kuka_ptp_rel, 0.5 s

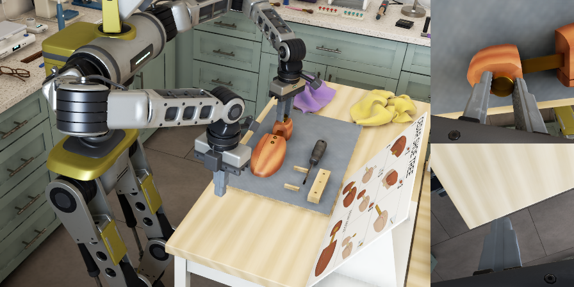R joints 124 48 -124 114 -73 75 -20, 400 -208 160, 0 0 -100, 97 -23 0, 0. L joints 107 62 -119 107 -86 75 19, 419 302 80, 0 1 -100, -41 -91 0, 25. Torso joints 435. Base. Camera 684 -1082 876, -27 79 -55, 94 35 4

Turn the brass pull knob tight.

R: PTP_REL {A1 -0.05, A2 0.00, A3 -0.04, A4 0.03, A5 -0.07, A6 -0.07, A7 0.03}
L: PTP_REL {A1 -0.11, A2 0.17, A3 -0.02, A4 -0.09, A5 0.09, A6 -0.28, A7 -60.25}
L: GRIP(20.8)
